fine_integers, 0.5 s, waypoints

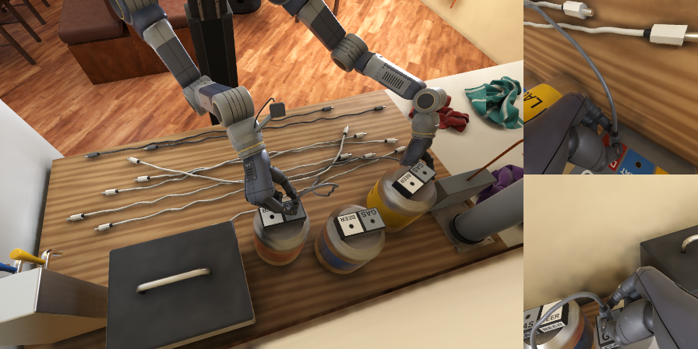R 709 38 233, 38 62 -68, 84 -54 -1, 4, tips 15 33 124, 16 59 126, 6 45 62, -10 44 55, -22 42 51. L 665 505 53, 76 41 -50, 1 77 64, 4, tips 15 -33 124, 16 -59 126, 6 -45 62, -10 -43 55, -22 -42 51. Base. Camera 911 -91 736, -50 15 -85, 28 96 0
70876,3844,23344,-22527,-12275,-9711,440,1474,3265,12433,1562,5902,12567,647,4507,6232,-984,4367,5531,-2191,4167,5058,66492,50523,5338,3788,21694,7807,438,1511,-3287,12379,1610,-5908,12574,646,-4541,6228,-1021,-4329,5529,-2198,-4176,5063,0,0,0

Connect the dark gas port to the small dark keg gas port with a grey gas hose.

71132,4072,22801,-22524,-12262,-9706,0,1711,4742,11948,1789,4423,12042,642,4515,6233,-1005,4312,5585,-2155,4167,5064,67069,50188,5175,3885,21668,7743,0,1530,-4575,11974,1826,-4343,11976,641,-4543,6219,-1046,-4322,5529,-2134,-4097,5098,2,2,0
